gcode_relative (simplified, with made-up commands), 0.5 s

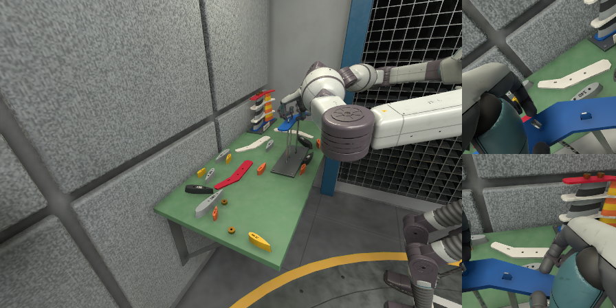R 707 -102 1029, 22 47 -85, 90 -43 0, 15, tips 24 32 133, 26 82 135, 8 54 82. L 741 16 1037, -2 0 -100, -100 1 2, 27, tips 24 -26 134, 25 -90 136, 8 -56 79. Base. Camera 462 1007 1422, 48 -73 -49, -85 -51 -8

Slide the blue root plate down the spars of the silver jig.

T1 G91 G1 X0.0 Y0.0 Z0.0 A0.0 B0.0 C0.0 S0.2
T1 M100 (middle) 0.0 1.1 -1.3
T2 G91 G1 X0.0 Y0.0 Z0.0 A0.0 B0.0 C0.0 S32.8
T2 M100 (thumb) -2.0 11.8 7.0
T2 M100 (index) -2.1 -12.9 5.1
T2 M100 (middle) 0.0 0.3 5.4
